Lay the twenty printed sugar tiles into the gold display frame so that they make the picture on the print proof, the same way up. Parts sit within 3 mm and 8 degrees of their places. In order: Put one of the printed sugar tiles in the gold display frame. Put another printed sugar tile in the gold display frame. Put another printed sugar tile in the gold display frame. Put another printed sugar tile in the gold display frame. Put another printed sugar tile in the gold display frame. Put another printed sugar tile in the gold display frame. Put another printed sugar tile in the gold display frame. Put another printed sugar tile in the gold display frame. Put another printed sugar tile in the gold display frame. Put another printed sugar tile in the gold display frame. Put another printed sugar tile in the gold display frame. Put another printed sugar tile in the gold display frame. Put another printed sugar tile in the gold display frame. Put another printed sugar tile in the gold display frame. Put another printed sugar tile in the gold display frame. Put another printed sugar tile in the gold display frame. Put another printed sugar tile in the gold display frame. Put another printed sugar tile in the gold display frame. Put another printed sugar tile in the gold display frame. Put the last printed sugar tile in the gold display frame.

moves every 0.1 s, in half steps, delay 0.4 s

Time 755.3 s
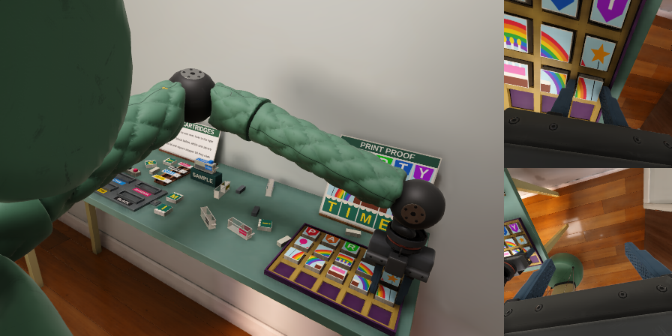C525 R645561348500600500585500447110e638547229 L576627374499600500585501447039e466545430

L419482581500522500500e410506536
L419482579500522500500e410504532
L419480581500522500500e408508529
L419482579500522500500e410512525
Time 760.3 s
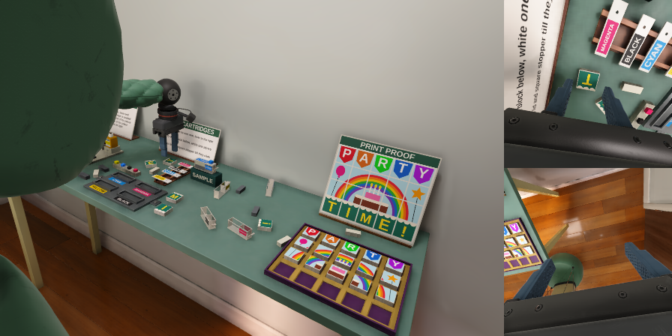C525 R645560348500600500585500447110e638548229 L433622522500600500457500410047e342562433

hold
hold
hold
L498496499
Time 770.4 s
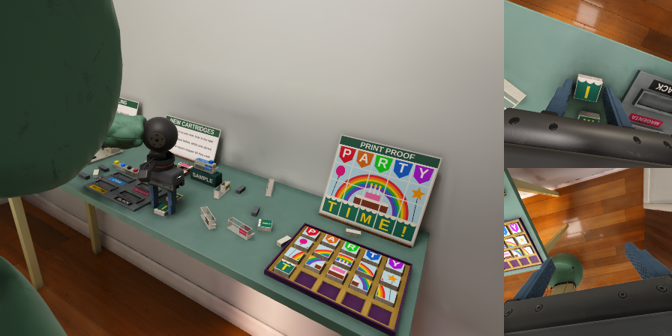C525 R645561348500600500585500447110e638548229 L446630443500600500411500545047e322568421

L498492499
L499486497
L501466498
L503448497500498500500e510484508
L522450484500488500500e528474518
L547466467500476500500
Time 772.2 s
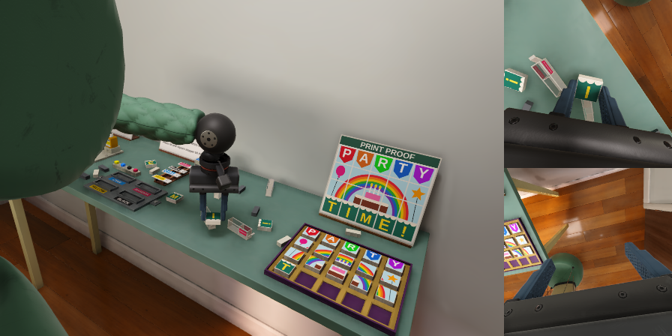C525 R645561348500600500585500447110e638548229 L485618417500600500401500487035e362555441

L597502435500458500500e632490507
L594502438498458499500e628494500
L589502439499458497500e622496494
L582504443501458498500e613496491
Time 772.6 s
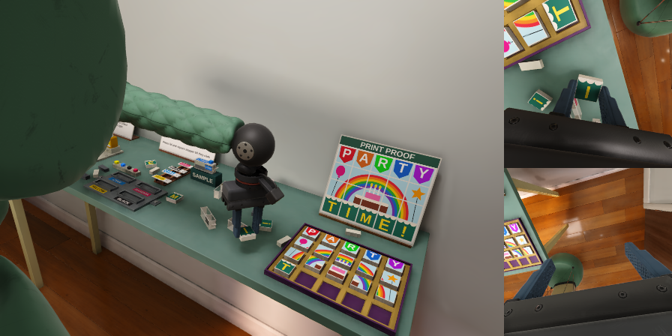C525 R645561348500600500585500447110e638548229 L505618404499600500409500459035e387550446

L563514455500460500500
L549522466500454500500
L525516481500430500500
L506504494501404498500e516490495
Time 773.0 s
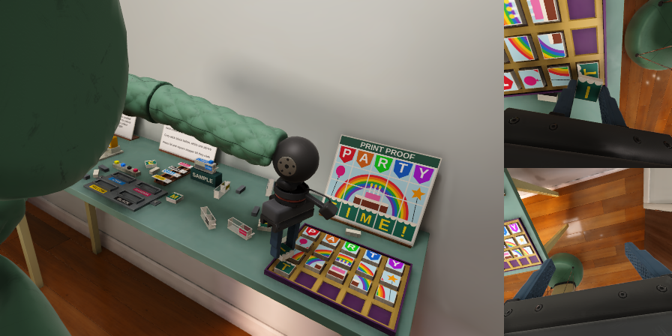C525 R645561348500600500585500447110e638548229 L526619391500600500425500434035e413547446

L498496499501390498500e506482496
L496496499500388500500
L498498499500388500500e510486495
L498498499500384500500
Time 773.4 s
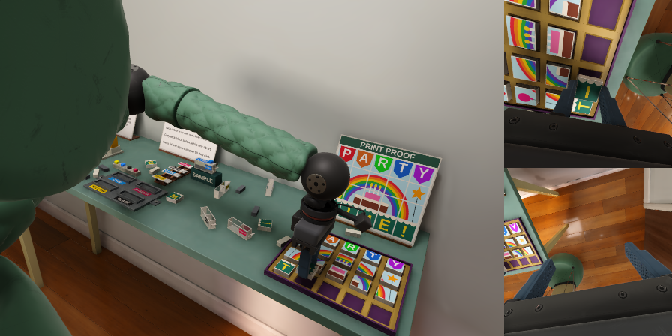C525 R645561348500600500585500447110e638548229 L536623384499600500462500408035e427546443

L498496499500384500500e508484494
L496496499500394500500
L497496501500432500500
L498496499500470500500
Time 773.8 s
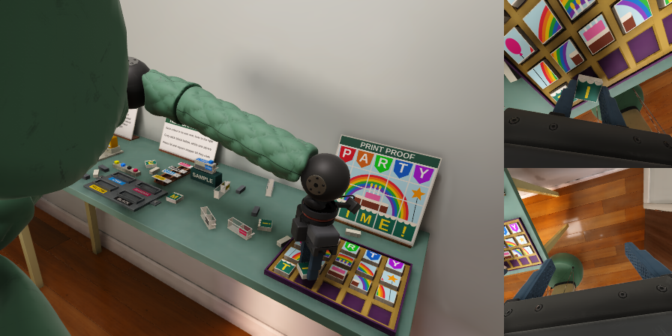C525 R645561348500600500585500447110e638547229 L536623383500600500529500404035e428543443

L498498499
hold
hold
hold
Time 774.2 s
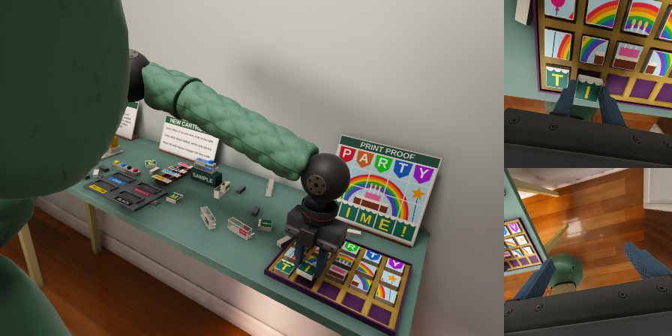C525 R645561348500600500585500447110e638547229 L536623384500600500583500445035e428539442

Le507498498
L496496501
hold
L496498499
hold
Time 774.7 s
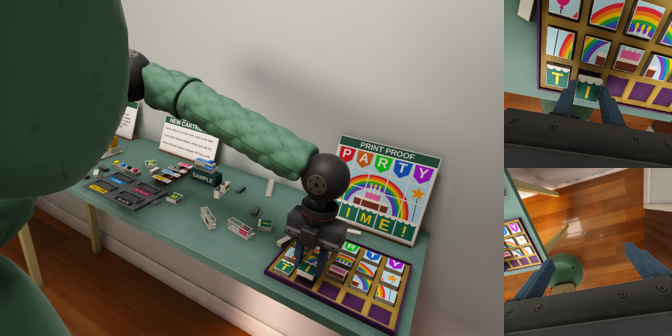C525 R645561348500600500585500447110e638547229 L536623384500600500585500447035e428539442

hold
L498514499
L498530499
L498530499
L498516499500500500510
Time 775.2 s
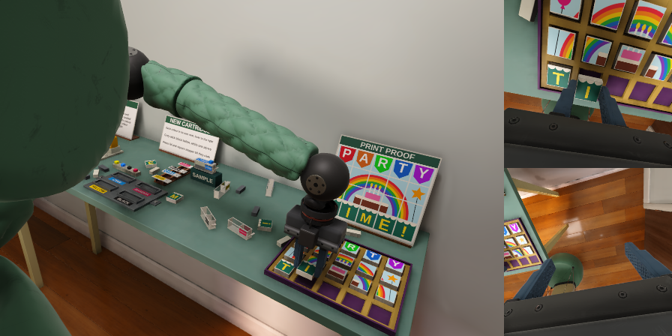C525 R645561348500600500585500447110e638548229 L536623384500600500585500447035e428538441

L498504499500500500504
hold
hold
hold
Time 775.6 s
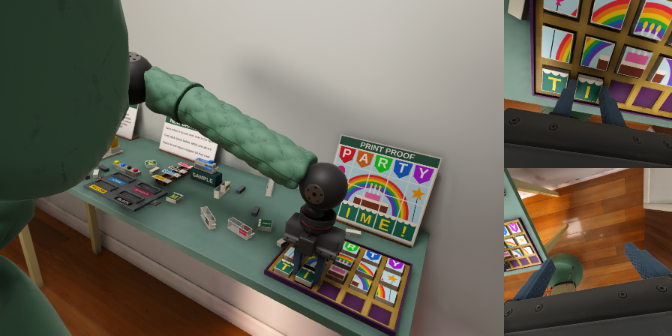C525 R645561348500600500585500447110e638548229 L536628384500600500585500447035e429541442

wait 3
L496472499
L494450500
L478452516
L457472536500498500508e447494508
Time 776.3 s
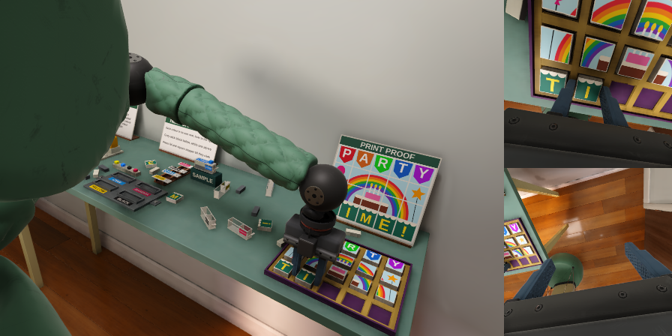C525 R645561348500600500585500447110e638548229 L536628384500600500585500447039e429541442

L433486556e420504512
L421490569e401512514
L414494575500498500500e396516510
L412492576e393516505
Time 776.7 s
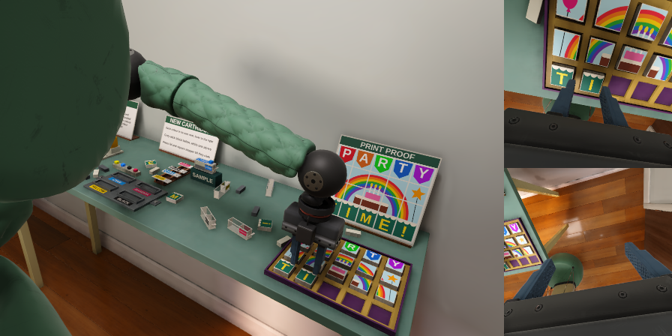C525 R645561348500600500585500447110e638548229 L534621386500600500585500447039e426538442

L415492573e394516501
L413494574500498500500e396518496
L413496574e397518492
L413496573500498500500e401522489
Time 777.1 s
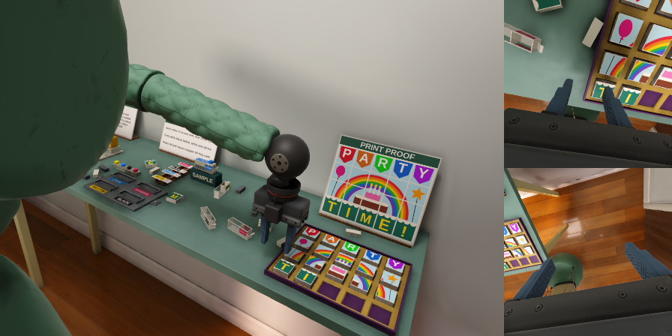C525 R645560348500600500585500447110e638547229 L516620402500600500586500449047e400539444

L413496574e402524485
L415498573502498501500e409524483
L414500575502498501500e412524480
L414498575e415524476
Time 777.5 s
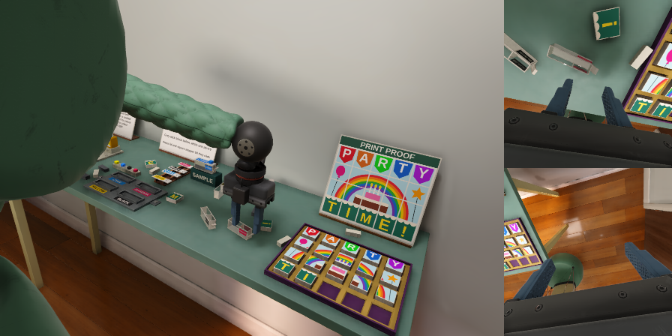C525 R645561348500600500585500447110e638548229 L501619415500600500586500449047e382542443

L413500574500498500500e420524474
L413502573e426526474
L413502573500498500500e429528473
L416504571e435528473
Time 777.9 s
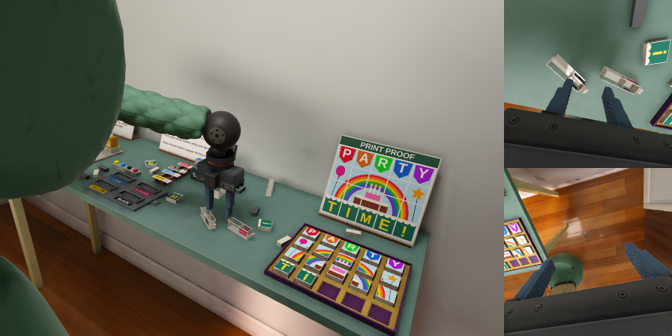C525 R645561348500600500585500447110e638548229 L483619431500600500587500450047e360546438

L418504570502498501500e445522474
L424502566
L441500550502498501500
L456500538500496500500
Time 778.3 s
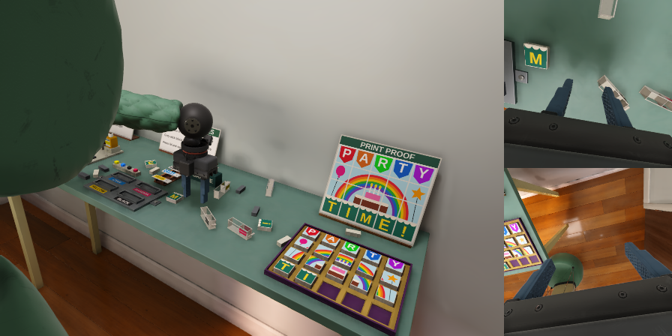C525 R645561348500600500585500447110e638548229 L466620446501600499587499452047e342551432

L477500520
hold
hold
hold
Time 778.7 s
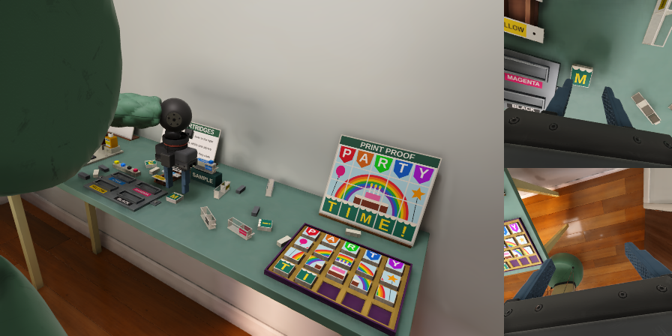C525 R645561348500600500585500447110e638548229 L452621458500600500588500453047e331556426

hold
hold
L501496498
hold
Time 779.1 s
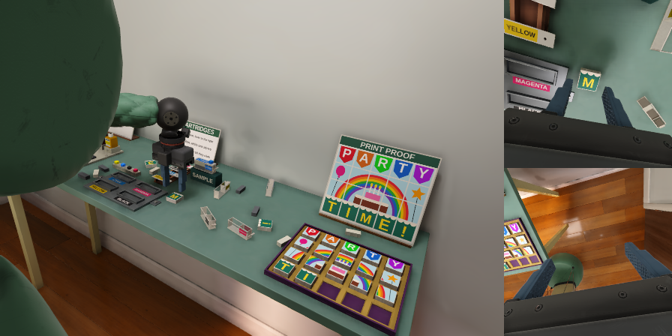C525 R645561348500600500585500447110e638548229 L450621460500600500589500454047e329557425

hold
hold
L499522497
L499546497
L496548499e514506509
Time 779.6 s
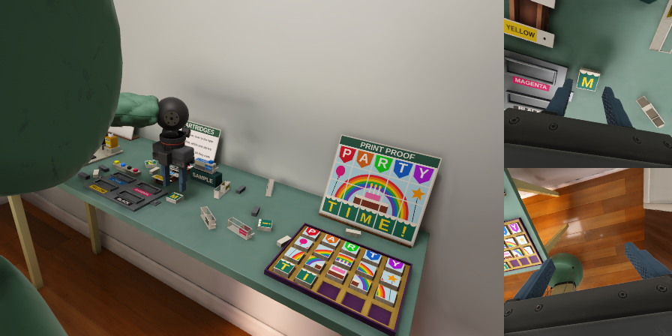C525 R645561348500600500585500447110e638548229 L451621460500600500589500454047e329556425

L498530499500500500484e512502508
hold
L499500497
hold
hold
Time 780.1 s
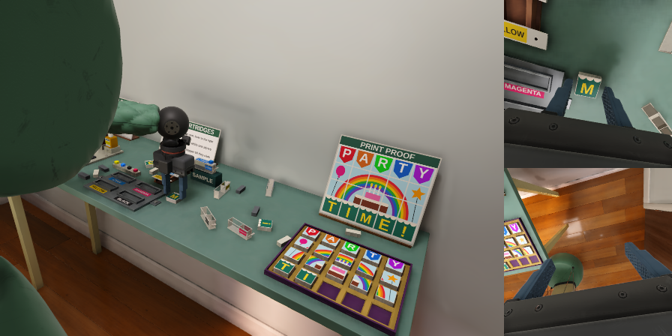C525 R645561348500600500585500447110e638548229 L451628460500600500589500453047e329558426

L498496499500500500496
hold
L498492499
L499486497
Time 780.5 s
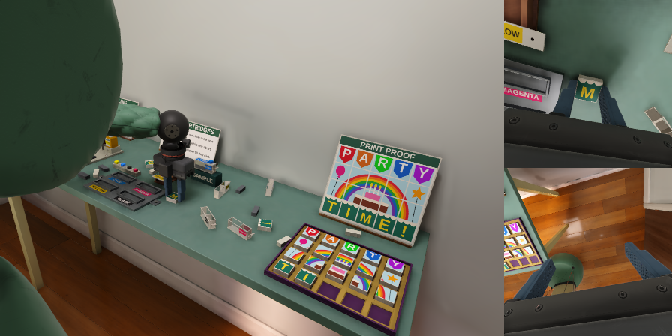C525 R645561348500600500585500447110e638548229 L451629460500600500589500453035e329558426

L499466497
L502448494
L519450481
L542466463500502500500
L564480445e557476531
L579488431500502500500e574470537
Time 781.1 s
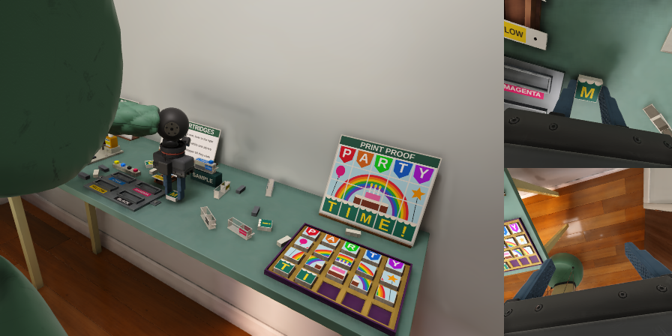C525 R645561348500600500585500447110e638548229 L451627460500600500589500453035e329558425

L586492425500502500500e580472539
L586494423e588476539
L584492424e593476537
L584494424498502499500e596478536
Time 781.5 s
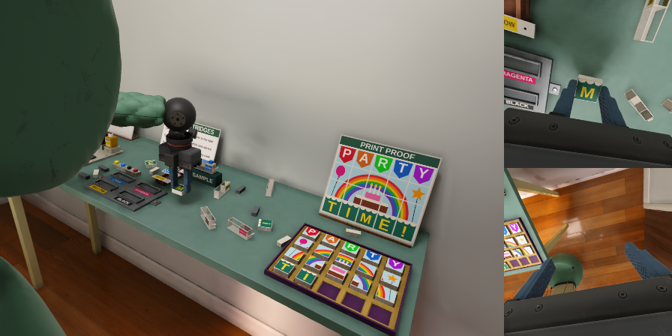C525 R645560348500600500585500447110e638548229 L458619453500600500588500453035e334554428

L586496425e601480533
L586496425e606480530
L584496424501502498500e607482527
L586494425e610484523
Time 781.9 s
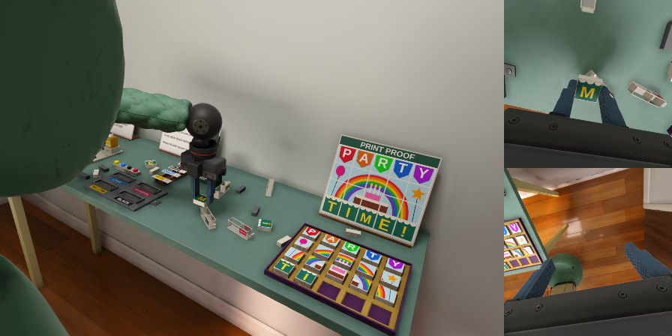C525 R645561348500600500585500447110e638548229 L476618438499600500588501452035e350548435

L583496426500502500500e613486520
L583498426500502500500e617488515
L583500426e616490511
L584500424499502497500e618492505
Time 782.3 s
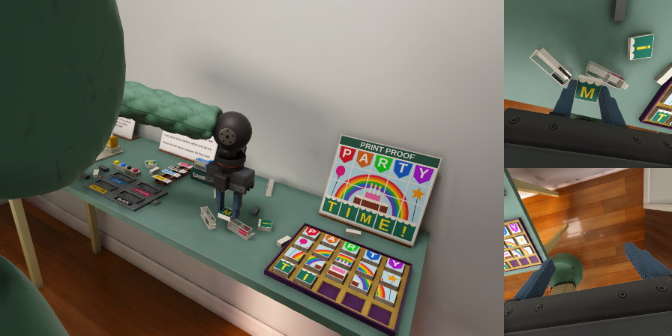C525 R645561348500600500585500447110e638548229 L494618423500600500587500451035e370543441

L583500426e618492501
L586502425500502500500
L586514425500502500500
L583522426
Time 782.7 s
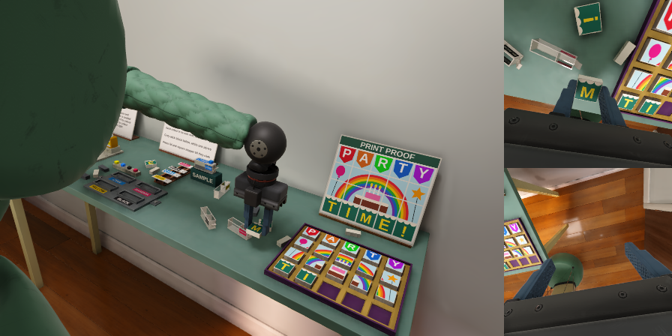C525 R645561348500600500585500447110e638548229 L511618408499600501587501450035e393539443

L577518431499502497500e614512485
L572510435e606506480
L557502449501502498500
L540500461
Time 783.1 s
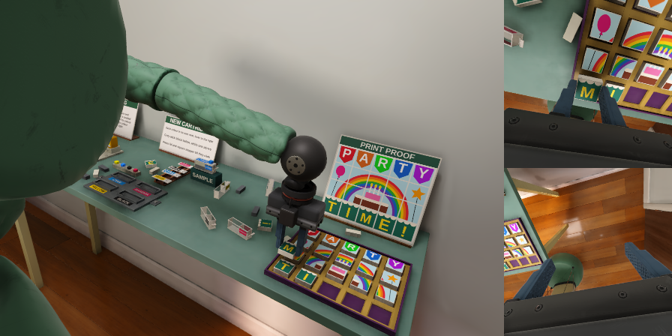C525 R645561348500600500585500447110e638548229 L529619392499600500586501449035e417537443

L521496480
hold
L498498499
hold
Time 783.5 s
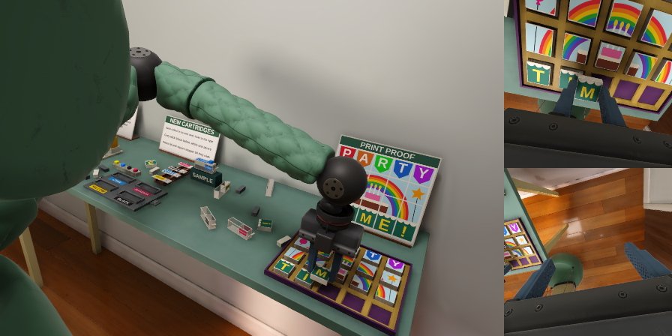C525 R645561348500600500585500447110e638548229 L544623379499600500585500448035e437538439

hold
hold
L498514499
L498528499
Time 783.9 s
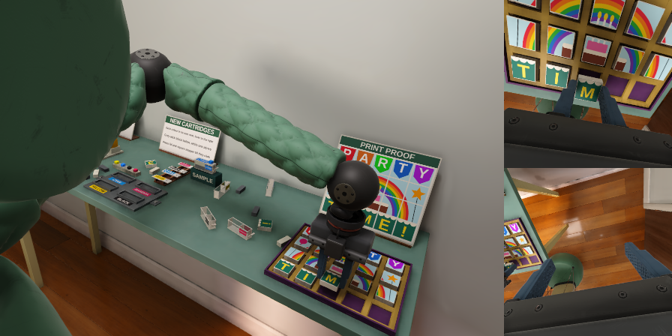C525 R645561348500600500585500447110e638547229 L547623377500600500585500448035e441538438

L498528499
L498516499500502500510
L498506499500502500504
hold
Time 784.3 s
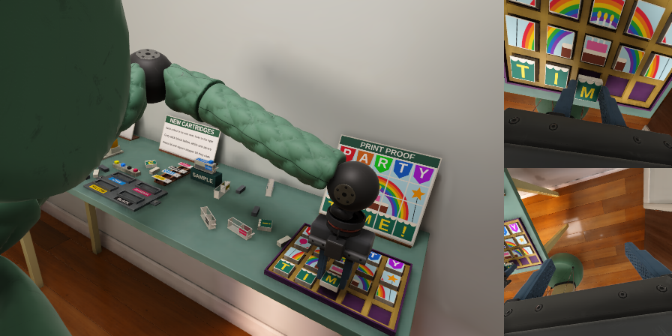C525 R645561348500600500585500447110e638548229 L547624377500600500585500448035e441539438

hold
hold
hold
hold
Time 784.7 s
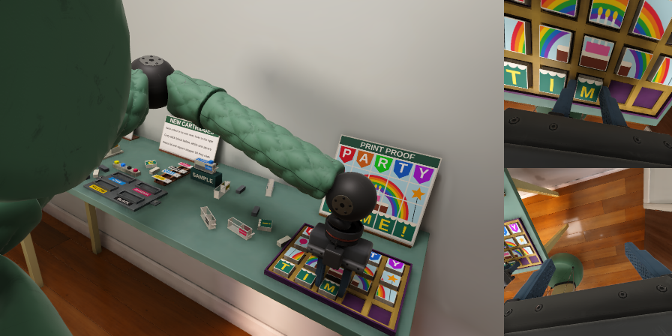C525 R645561348500600500585500447110e638548229 L547628377500600500585500447046e442541439

hold
L496496501
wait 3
L498472499e504486495
L495450503500498500500e495480496
L479454518500494500500e473484504
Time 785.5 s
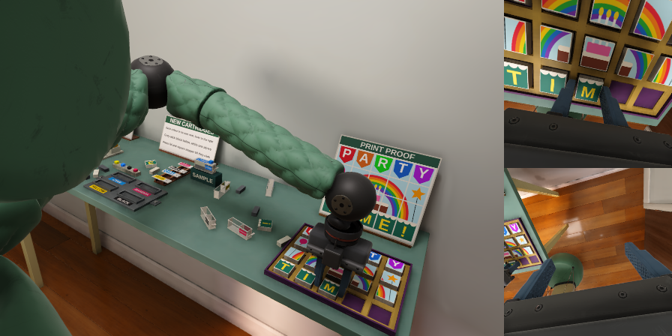C525 R645561348500600500585500447110e638548229 L547628377500600500585500447039e442541439

L458480539500490500508e451500514
L437490564500486500500e424504519
L424490578500484500500e405508521
L420490583500484500500e399510520
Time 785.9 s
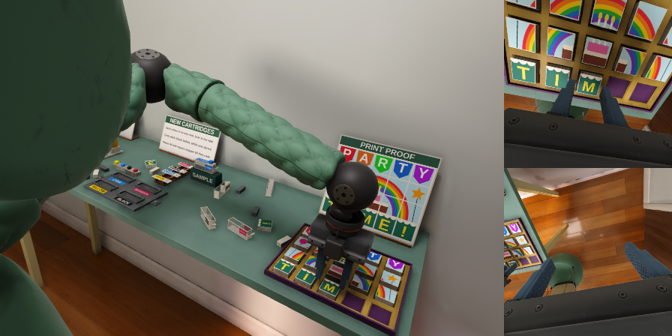C525 R645561348500600500585500447110e638547229 L547622377500600500585500448039e440538438

L417492586500484500500e394510516
L420494583500484500500
L418494585502482501500
L418494583502484501500e405516502
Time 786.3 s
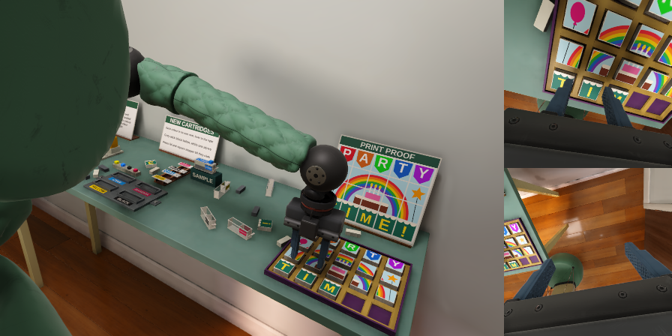C525 R645561348500600500585500447110e638547229 L534620391500600500590500456047e425537441

L418494583500484500500e404514498
L420496583500484500500e409516495
L418496585500484500500e410518492
L418496583500484500500e415520489
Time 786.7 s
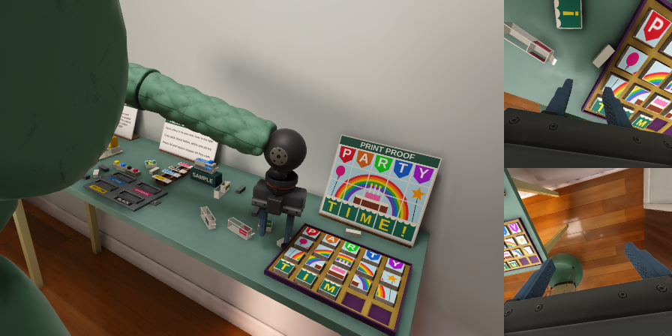C525 R645561348500600500585500447110e638548229 L518620408500600500595500467047e402539444

L418496583500484500500e420520487
L420496583502484501500e429520485
L420496585502484501500e430520483
L418496585500484500500e432522482
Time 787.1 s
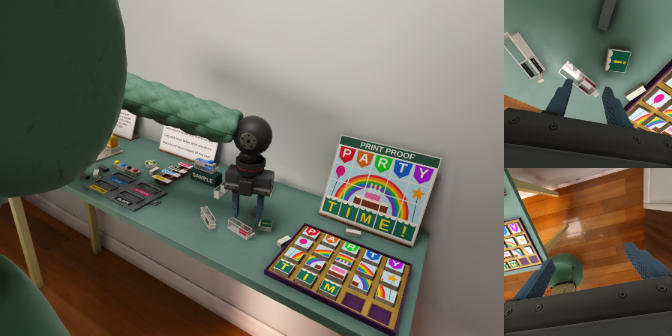C525 R645561348500600500585500447110e638548229 L501619426500600500598500478047e380541442

L418498583500484500500e437522481
L418500583500484500500e445520482
L420500583502484501500
L417498586502482501500
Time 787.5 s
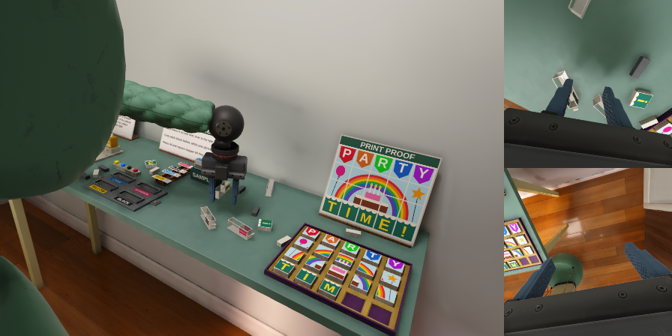C525 R645561348500600500585500447110e638548229 L485619443500600500599500490047e362545439

L418500585502482501500e458518482
L418500585500484500500e463516484
L420498583500484500500e469514486
L418498585500484500500e471512486
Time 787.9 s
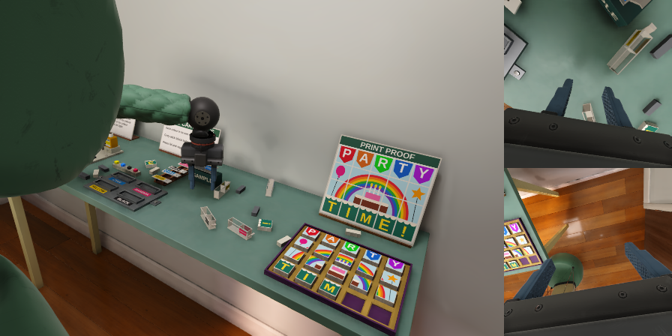C525 R645561348500600500585500447110e638548229 L469619460500600500600500501047e347549434

L418500583502484501500
L418500585502484501500
L421502581502484501500
L420502585500484500500e494508498
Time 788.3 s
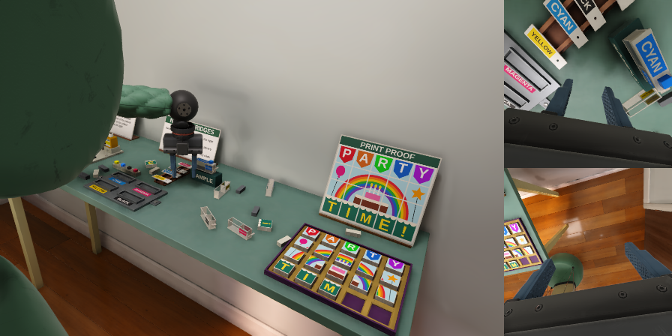C525 R645561348500600500585500447110e638548229 L453619478500600500599500513047e337552429

L420502583500484500500e498504499
L426500577502484501500e503504503
L431500570502482501500e505504504
L443498557501484503500e512502508
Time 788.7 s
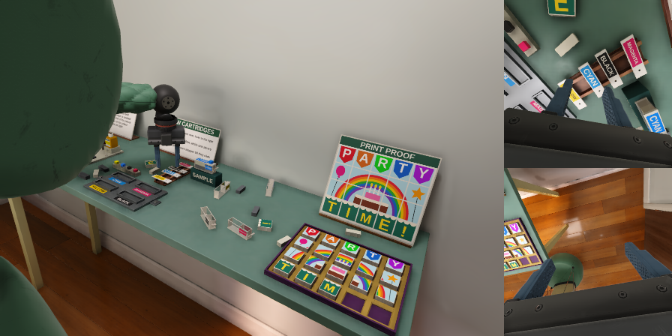C525 R645561348500600500585500447110e638548229 L436620495500600500597500524047e330556426

L459498541501486503500
L478496522502490501500
hold
hold
